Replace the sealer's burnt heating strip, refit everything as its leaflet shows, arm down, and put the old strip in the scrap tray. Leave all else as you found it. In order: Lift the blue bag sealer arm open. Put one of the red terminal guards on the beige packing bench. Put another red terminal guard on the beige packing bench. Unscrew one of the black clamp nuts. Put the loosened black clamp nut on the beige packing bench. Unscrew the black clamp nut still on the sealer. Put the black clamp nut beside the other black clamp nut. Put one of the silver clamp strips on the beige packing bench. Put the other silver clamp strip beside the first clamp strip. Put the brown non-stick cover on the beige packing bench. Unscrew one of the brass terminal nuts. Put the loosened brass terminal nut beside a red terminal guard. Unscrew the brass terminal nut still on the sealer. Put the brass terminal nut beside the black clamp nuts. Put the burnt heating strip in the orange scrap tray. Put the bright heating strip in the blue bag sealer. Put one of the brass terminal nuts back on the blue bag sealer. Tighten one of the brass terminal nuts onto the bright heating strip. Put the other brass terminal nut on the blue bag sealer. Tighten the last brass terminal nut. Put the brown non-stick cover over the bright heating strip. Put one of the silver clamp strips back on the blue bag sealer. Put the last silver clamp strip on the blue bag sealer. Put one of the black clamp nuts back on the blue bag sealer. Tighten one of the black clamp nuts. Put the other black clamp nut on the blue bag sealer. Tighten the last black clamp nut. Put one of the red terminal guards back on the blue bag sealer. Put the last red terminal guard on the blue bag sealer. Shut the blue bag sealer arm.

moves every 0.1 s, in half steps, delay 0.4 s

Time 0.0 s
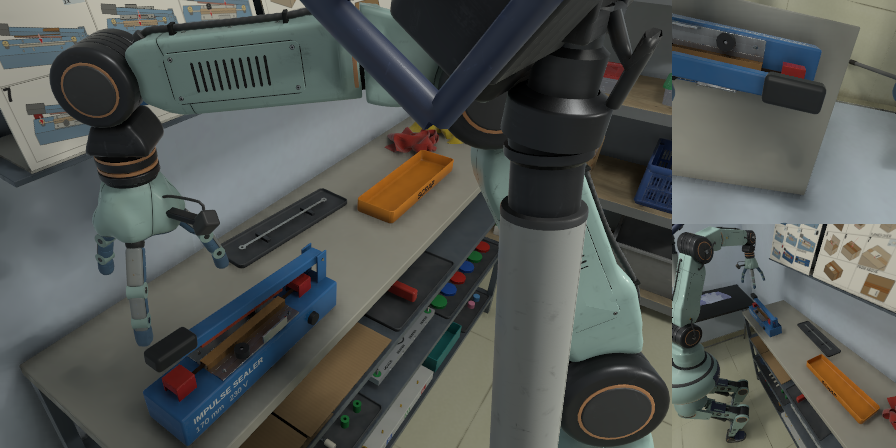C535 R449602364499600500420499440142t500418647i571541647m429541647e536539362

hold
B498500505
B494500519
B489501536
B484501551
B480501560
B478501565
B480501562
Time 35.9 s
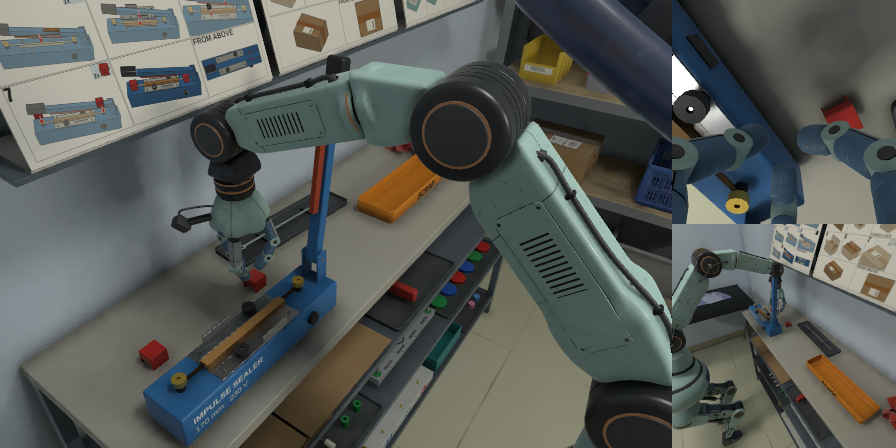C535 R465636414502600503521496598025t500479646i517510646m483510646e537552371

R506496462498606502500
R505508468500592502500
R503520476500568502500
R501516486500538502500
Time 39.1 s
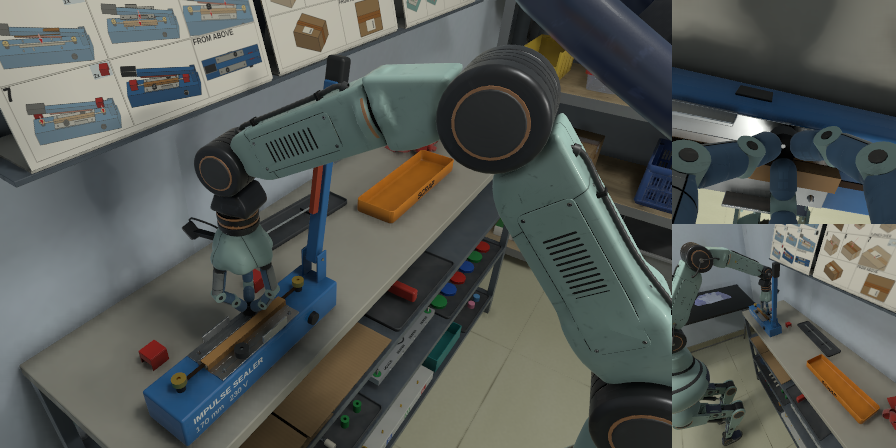C535 R467641399499600501572500570009t500489644i511507644m488506644e541546365

R500504500498386500500
R500504500500388500500
R500504498500388500500
R500504500500386498500
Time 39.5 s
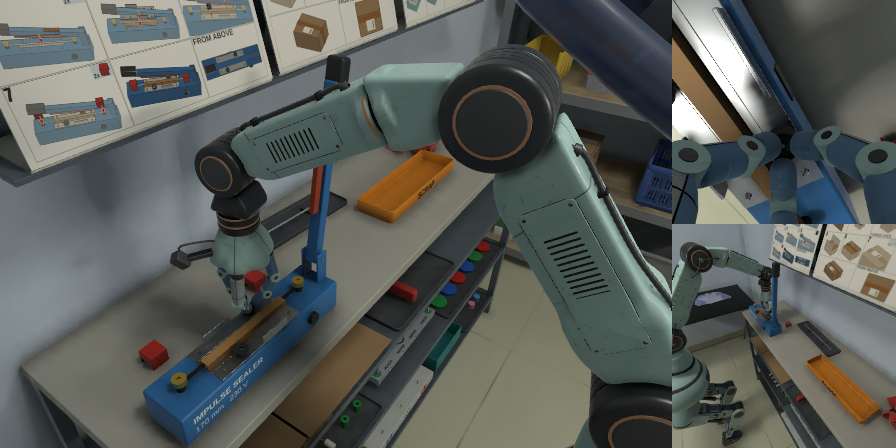C535 R467641399499600501496499600009t500489644i511507644m488506644e541546365

R500504500500388498500
R502504500500388500500
R502504500500386500500
R502504500500386500500
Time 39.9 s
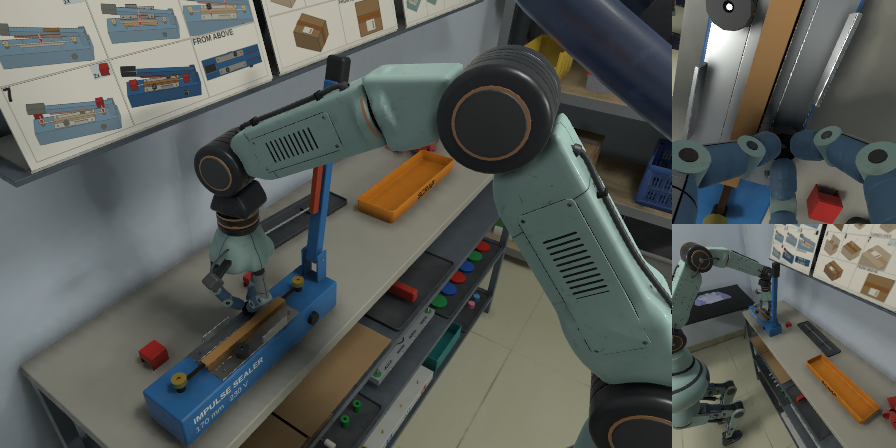C535 R467641398499600500422499563009t500489644i511507644m488506644e541546365

R500504500500386498500
R500504500500388498500
R500504502500388500500
R500504502500388500500
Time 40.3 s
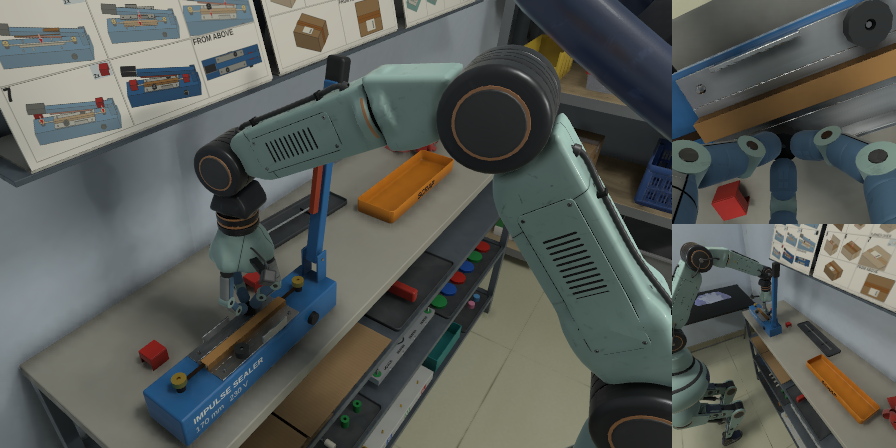C535 R467641398499600501401499484009t500489644i511507644m488506644e541546365

R500504502500388500500
R500504502500388500500
R500504502500388500500
R500504502500394500500
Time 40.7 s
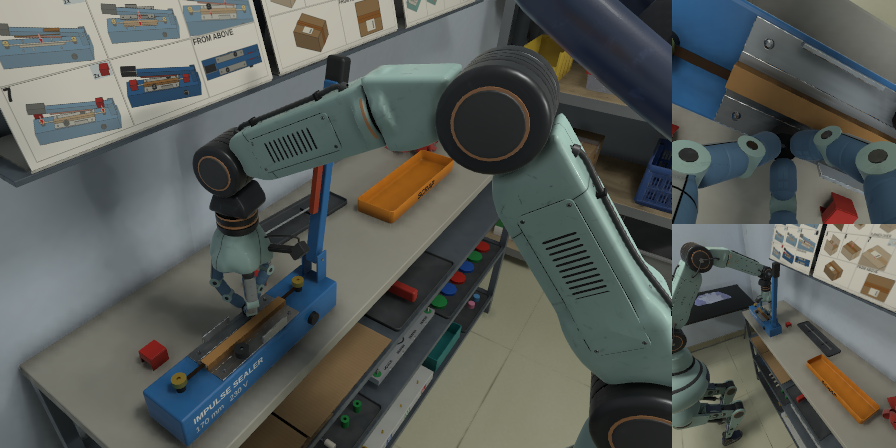C535 R467641398500600500447500415009t500489644i511507644m488506644e540546365

R500504502500434500500
R500504502500476500500
hold
hold
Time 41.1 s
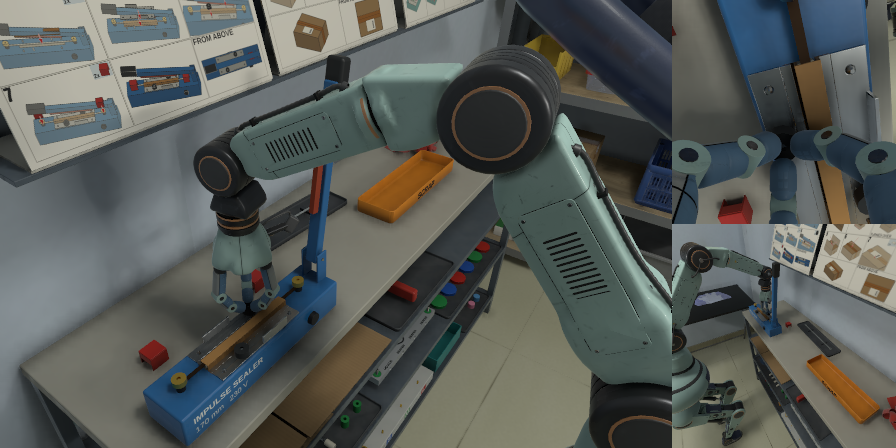C535 R467641398500600501528501404009t500489644i511507644m488506644e541546365

R498502502m521489486
R498500502t500508495i486491491m515492491
R500496502t500498500i498498498m503499498
R500494502500508500500t500490503i507503502m494504502
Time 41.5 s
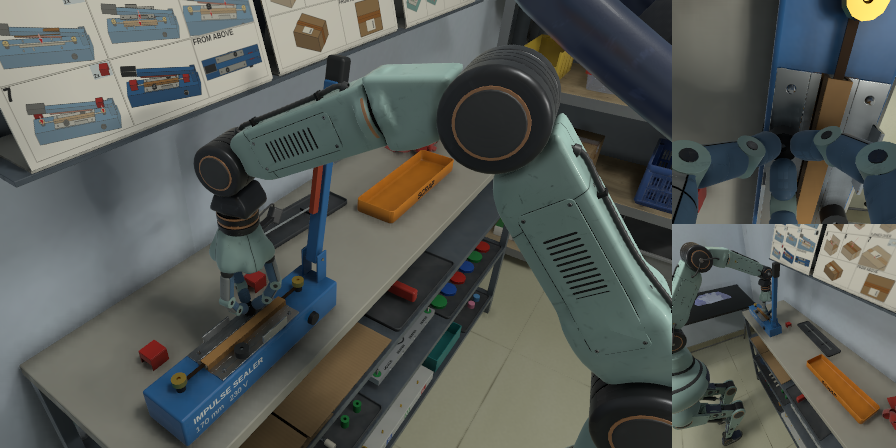C535 R467641398500600501555501416009t500489644i511507644m488506644e541546365

R500494502500546500500t500488503i509504502m492505502
R500498500500588500500t500490503i509505503m491506503
R500500500500610500500t500496500i505502501m495503501
R500500500502612500500i501501500
R500500500502612500500t500501500m500499500
R500500500500610500500
